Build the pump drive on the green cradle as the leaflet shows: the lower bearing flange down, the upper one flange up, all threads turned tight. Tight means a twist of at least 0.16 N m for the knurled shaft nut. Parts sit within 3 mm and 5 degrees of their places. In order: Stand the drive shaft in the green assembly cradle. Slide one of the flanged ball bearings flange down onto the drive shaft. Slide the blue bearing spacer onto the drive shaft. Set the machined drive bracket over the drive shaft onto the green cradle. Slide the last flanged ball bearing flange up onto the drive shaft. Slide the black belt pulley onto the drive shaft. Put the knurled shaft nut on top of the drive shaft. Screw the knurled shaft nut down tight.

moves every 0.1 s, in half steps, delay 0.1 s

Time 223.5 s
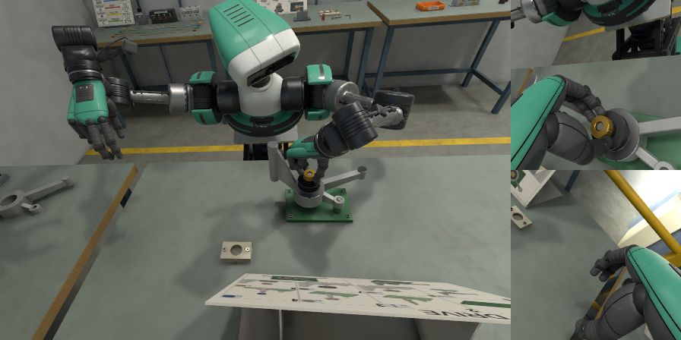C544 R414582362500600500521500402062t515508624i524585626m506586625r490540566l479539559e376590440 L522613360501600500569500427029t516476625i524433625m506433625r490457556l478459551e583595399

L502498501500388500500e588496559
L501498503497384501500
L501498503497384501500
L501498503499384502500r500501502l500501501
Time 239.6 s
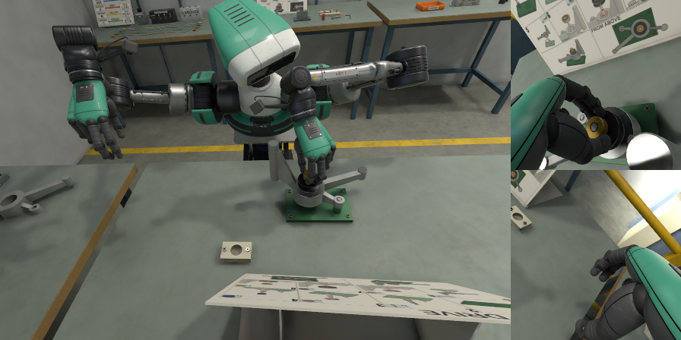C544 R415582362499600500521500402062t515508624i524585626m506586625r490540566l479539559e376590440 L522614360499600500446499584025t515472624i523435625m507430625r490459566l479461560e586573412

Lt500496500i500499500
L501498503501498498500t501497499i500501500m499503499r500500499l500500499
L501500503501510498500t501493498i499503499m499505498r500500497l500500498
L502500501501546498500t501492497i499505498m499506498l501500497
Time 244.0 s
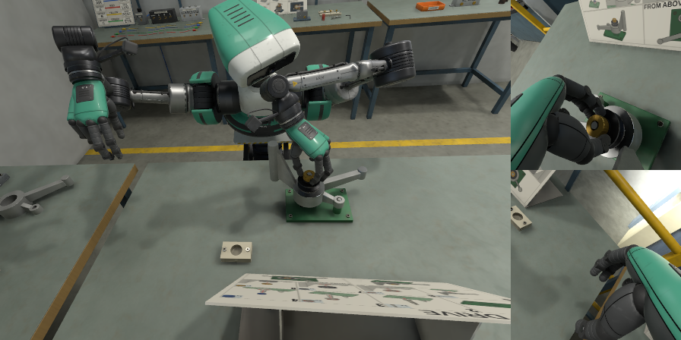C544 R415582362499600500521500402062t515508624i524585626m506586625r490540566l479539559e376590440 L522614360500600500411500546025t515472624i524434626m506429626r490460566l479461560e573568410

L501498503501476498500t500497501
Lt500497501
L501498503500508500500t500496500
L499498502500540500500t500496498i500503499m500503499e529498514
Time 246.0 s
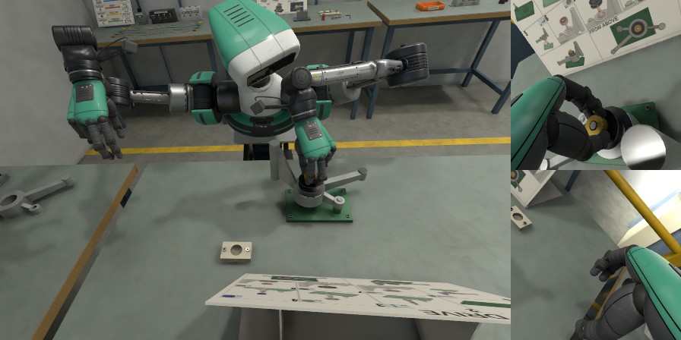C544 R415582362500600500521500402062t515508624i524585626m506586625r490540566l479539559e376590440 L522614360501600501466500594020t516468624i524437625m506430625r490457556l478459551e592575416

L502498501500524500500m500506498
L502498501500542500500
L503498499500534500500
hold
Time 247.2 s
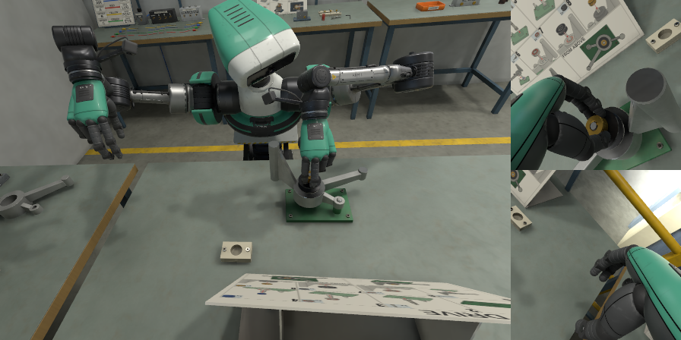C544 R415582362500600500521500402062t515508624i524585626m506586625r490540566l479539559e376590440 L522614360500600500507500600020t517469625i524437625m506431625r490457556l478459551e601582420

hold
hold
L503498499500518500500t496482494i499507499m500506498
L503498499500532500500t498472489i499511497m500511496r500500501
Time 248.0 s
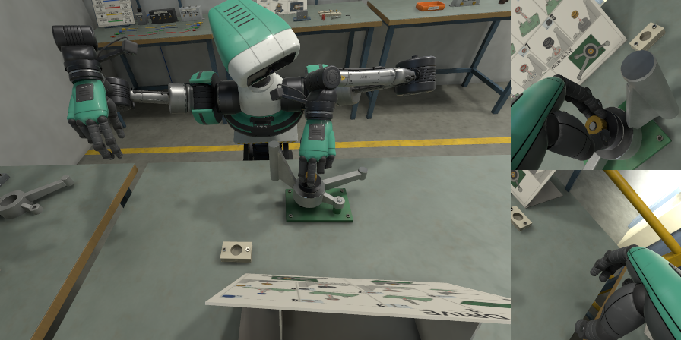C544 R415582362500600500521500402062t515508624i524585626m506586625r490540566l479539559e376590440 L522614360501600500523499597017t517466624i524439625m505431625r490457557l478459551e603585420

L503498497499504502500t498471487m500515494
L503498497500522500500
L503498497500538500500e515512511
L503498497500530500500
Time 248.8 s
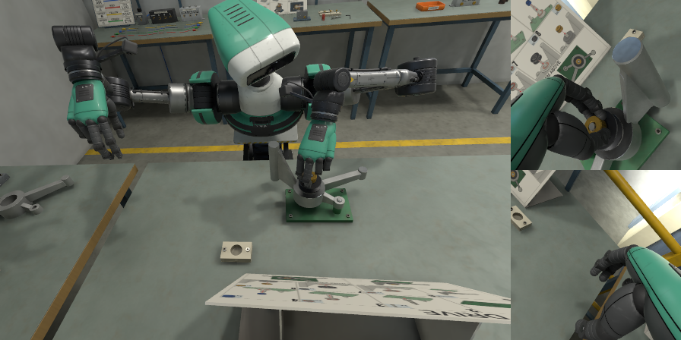C544 R415582362500600500521500402062t515508624i524585626m506586625r490540566l479539559e376589440 L522614360501600500541499591015t518466624i524440625m505431625r490457556l478459551e605587422

Lt498493498i500502499m500504499
L503498497500498500500t500501500i500499500m500499500
Lt500501500i500499500
L502498496500490500500t499501499i500498500m500498500
L501500498500454500500t499500499i500498500m500497500
L501500498500422500500t495500500i500498501m501502500r500503510l501502509
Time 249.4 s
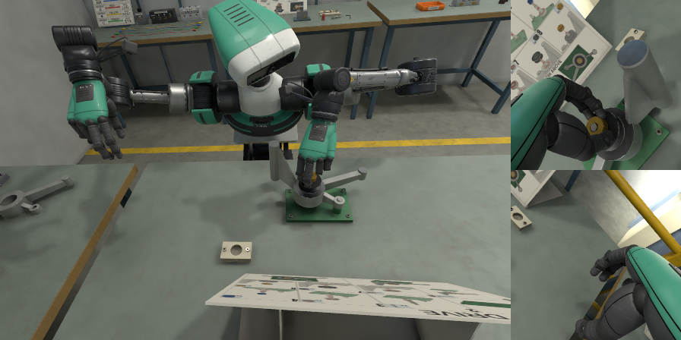C544 R415582362500600500521500402062t515508624i524585626m506586625r490540566l479539559e376589440 L522614360501600501535499594022t520470624i524437625m505430625r490457556l478459551e604585421

L500498500498438499500t495501500i499499500m501505500
Li499499500
L502500501m500502500
L502500501500502500500t500487497i499506499m500505498r500499500l500500499
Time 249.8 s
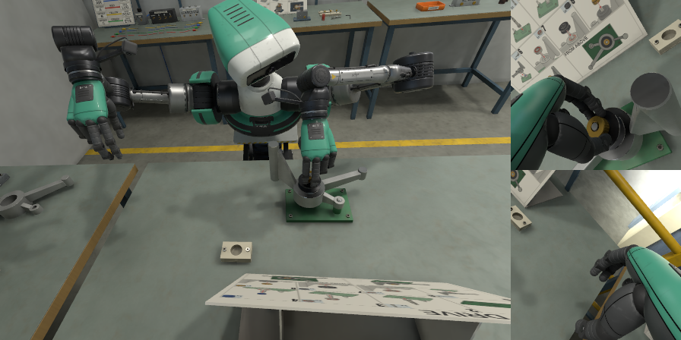C544 R415582362500600500521500402062t515508624i524585626m506586625r490540566l479539559e376589440 L522614360501600500502500600024t516472624i523435625m506432626r490460566l479461559e600582419

L502500501500504500500t502474492i499513497m500510496r500500497l500500497
L500500500500504500500t503466486i498517495m499515494
L500500500500504500500i498516494r500500497l501500497
Lt503468486i497516494m499516493r500500497
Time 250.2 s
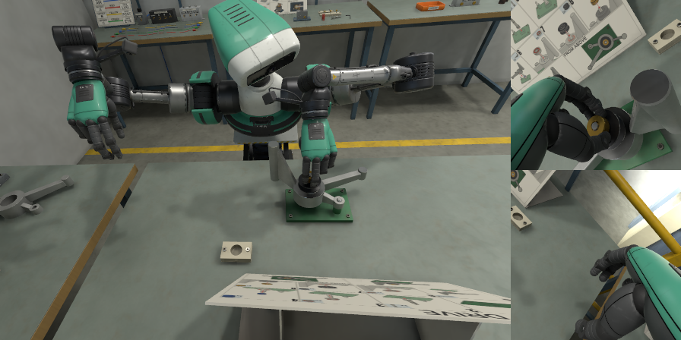C544 R415582362500600500521500402062t515508624i524585626m506586625r490540566l479539559e376589440 L522614360501600500504500600019t517469624i524438625m506433625r490460563l479461557e600582419

L503500499500502500500l501499498
Lr500500497l500499498
Ll500500498
Lr500499497l500500498
L502500501500502500500
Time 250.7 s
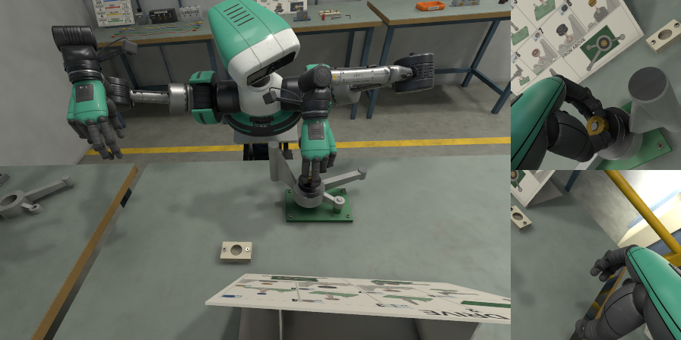C544 R415582362500600500521500402062t515508624i524585626m506586625r490540566l479539559e376589440 L522614360501600500505500600018t517469624i524438625m505433625r490460559l479460553e601582419

L503500499500518500500e509504508
L503498499500532500500t502468486r500499499l500499499
L504498500500526500500
L503500499500512500500
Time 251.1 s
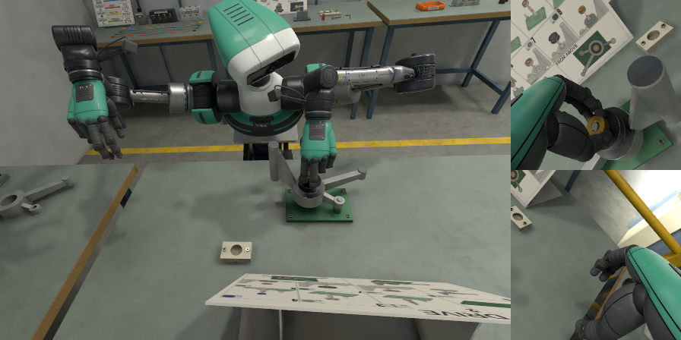C544 R415582362500600500521500402062t515508624i524585626m506586625r490540566l479539559e376589440 L522614360501600500520500598018t520469624i523437625m505434625r490459557l478459552e603584421

Lt498468486m501514494r500499499l500499499
hold
L503498499500504500500
L503498499500522500500
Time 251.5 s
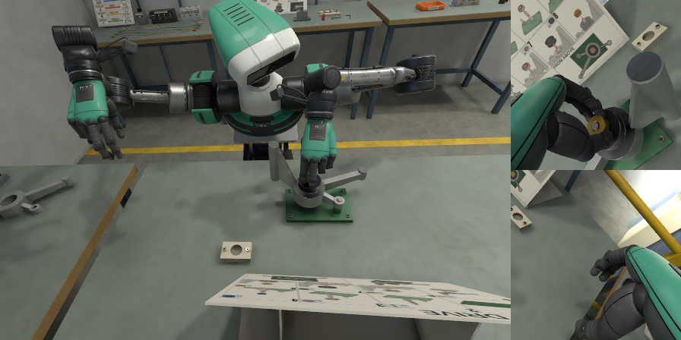C544 R415582362500600500521500402062t515508624i524585626m506586625r490540566l479539559e376589440 L522614360501600500522500598018t520469624i523437625m505435625r490458556l478458551e603584421

L503500499500538500500
L503498499500532500500t496468486r499499499
hold
hold
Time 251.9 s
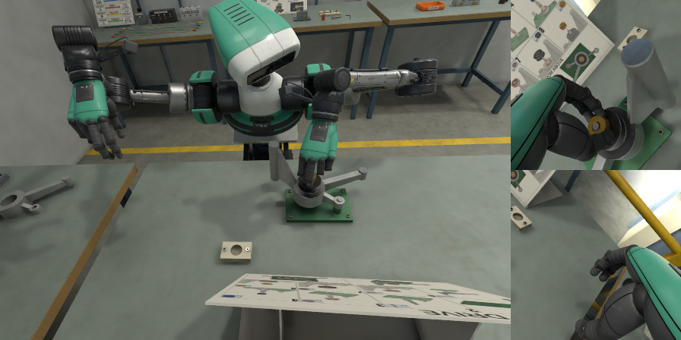C544 R415582362500600500521500402062t515508624i524585626m506586625r490540566l479539559e376589440 L522614360501600500539499592018t521469624i523437625m505435624r490457556l478458551e605587421

hold
L501500498500522500500t493468486i498517494m500513495
L501500498500538500500
L501498498499530502500
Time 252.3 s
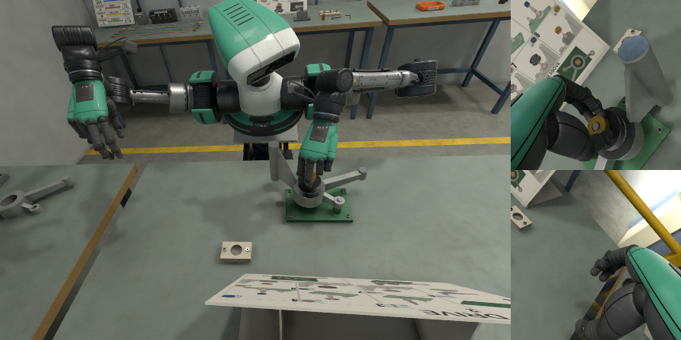C544 R415582362500600500521500402062t515508624i524585626m506586625r490540566l479539559e376589440 L522614360501600501550499586018t521469624i524437625m505435625r490457556l478458551e606589422

L501498498499514502500
Lt491468486
hold
L501500498498504499500
L499500497498516499500
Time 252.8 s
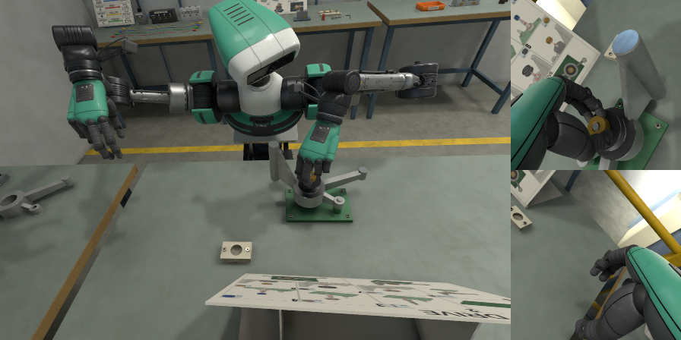C544 R415582362500600500521500402062t515508624i524585626m506586625r490540566l479539559e376589440 L522614360500600500555500584018t521469624i524438625m505435625r490457556l478458551e606590422

L499498497500526500500t490468486i497516494
L501498498500522500500
Le501500503
Lt491470486i498511496m501516493
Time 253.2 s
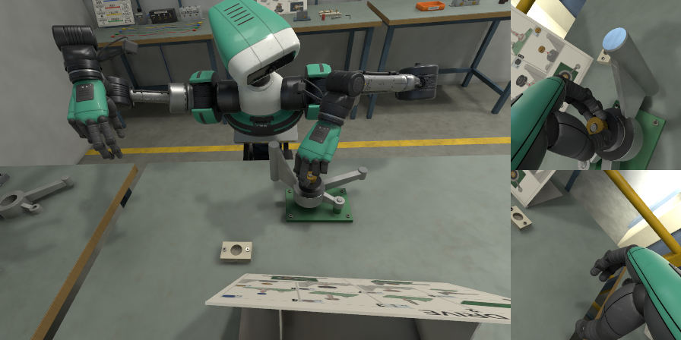C544 R414582363500600500521500402062t515508624i524585626m506586625r490540566l479539559e376589440 L522614360501600500565499576015t519467624i523441624m505434625r490457556l478458551e607591422

L502500494
Lt496478491i499508497m501512495
Lt497492498i500503499m500504499
L504498495t500501500i500499500m499500500
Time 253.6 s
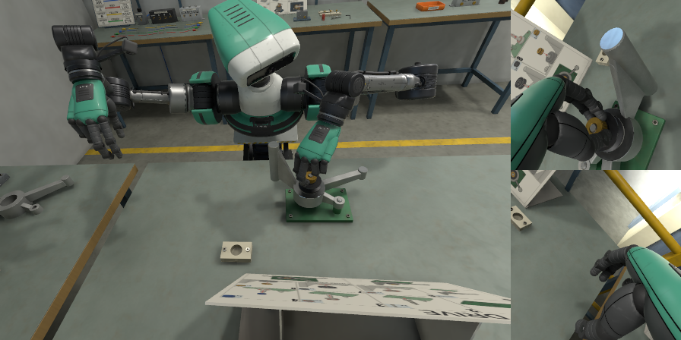C544 R415582363500600500521500402062t515508624i524585626m506586625r490540566l479539559e376590440 L522614360501600500565500576016t519468624i524441624m506433625r490457556l478458551e607590422

Lt499501500i499499500m499499500
L503496497t499501500i499498500m499498500
L501490498t498501500i500498500m500497500
L503482499t497506500i500494500m500494500r500501501l500501501
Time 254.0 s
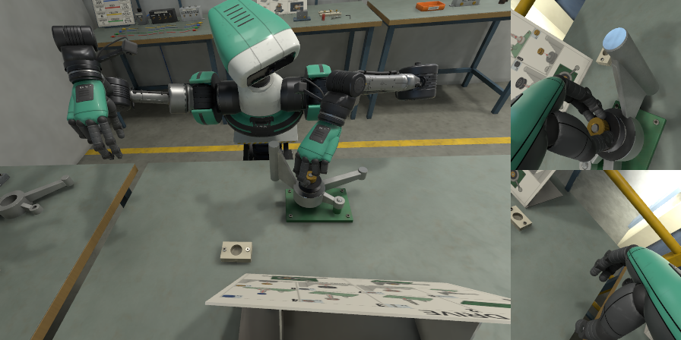C544 R415582362500600500521500402062t515508624i524585626m506586625r490540566l479539559e376590440 L522613360501600500565499576022t521472625i523437625m505431626r490457556l478458551e606590422

L507468499t495511499i500488500m501491500r500501502
L514454497t495504499i500493500m501500500r500502506l501502505
L529444497t497505500i500493501m501497500r500500505l501501503
L546438498t499507500i500492500m501493499r500501503l501502504e505486515
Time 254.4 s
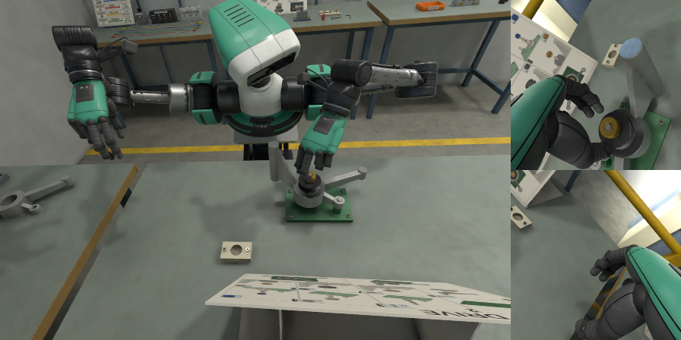C544 R415582362500600500521500402062t515508624i524585626m506586625r490540566l479539559e376590440 L525605359501600500565500576038t515479624i524428625m506426626r490459561l478460555e606589422

L562434496t500513500i500487500m501486499r500500502l501502503
L570432495t500516500i500484500m500483500r500500502
L570436495501500498500t500517500i500483500m500483500r500500502
L562440496t500515500i500487500m500486500r500500502l500500501
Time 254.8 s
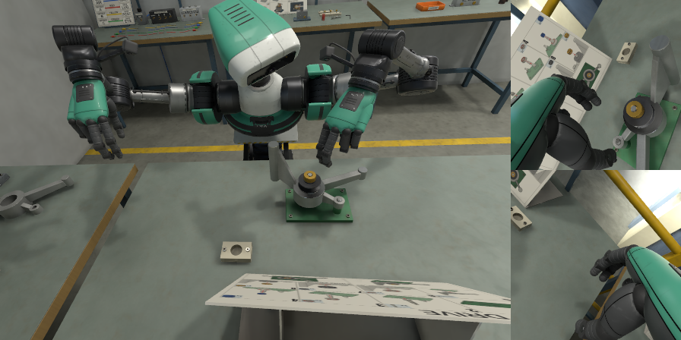C544 R415582362499600500521500402062t515508624i524585626m506586625r490540566l479539559e376589440 L539591358501600500565500576074t515497624i524409626m506407625r490459563l479462558e607587425

L547454496i500492500m500493500r500500502
L531468498m500498500r500500502l500499501
L516484498
Ll500499501
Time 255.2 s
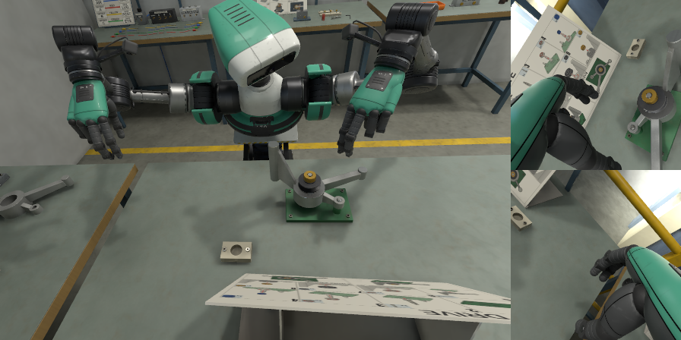C544 R415582362500600500521500402062t515508624i524585626m506586625r490540566l479539559e376589440 L546584357501600500565499576091t515506624i524401625m506400625r490459565l479461559e607586426

hold
L499500502
hold
hold
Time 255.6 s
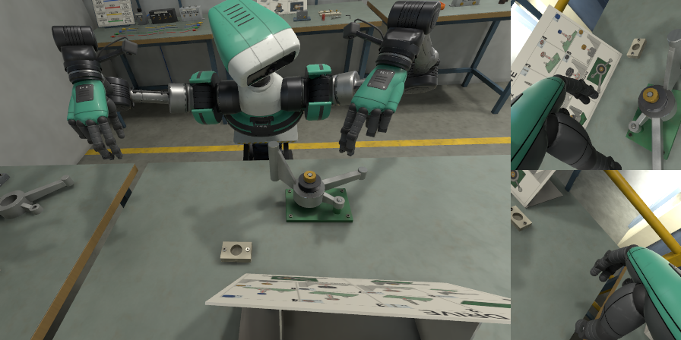C544 R415582362500600500521500402062t515508624i524585626m506586625r490540566l479539559e376589440 L546584357502600500565499576091t515506624i524401625m506400625r490459566l478461559e607586426

hold
hold
hold
hold
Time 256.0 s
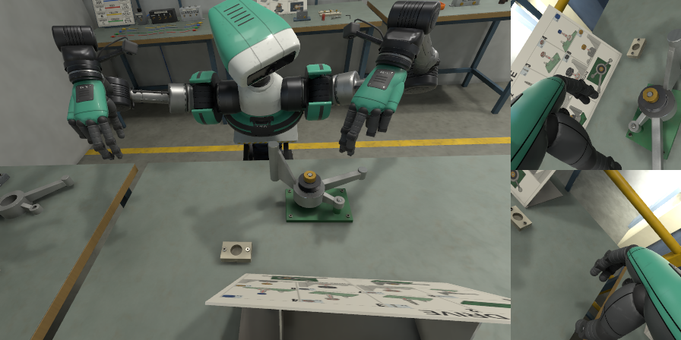C544 R415582362500600500521500402062t515508624i524585626m506586625r490540566l479539559e376589440 L546584357502600500565499576091t515506624i524401625m506400625r490459566l478461559e607586426

hold
hold
hold
hold
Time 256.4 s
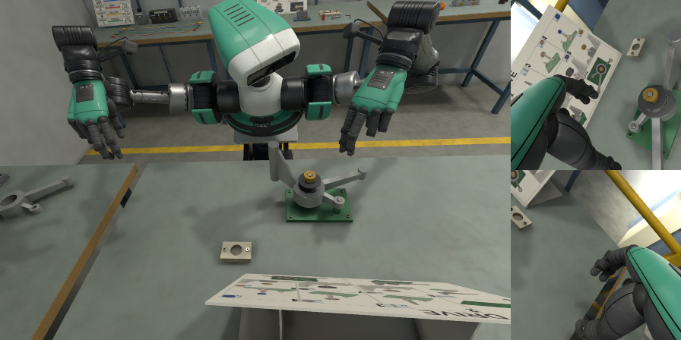C544 R415582362500600500521500402062t515508624i524585626m506586625r490540566l479539559e376589440 L546584357502600500565499576091t515506624i524401625m506400625r490459566l478461559e607586426

done
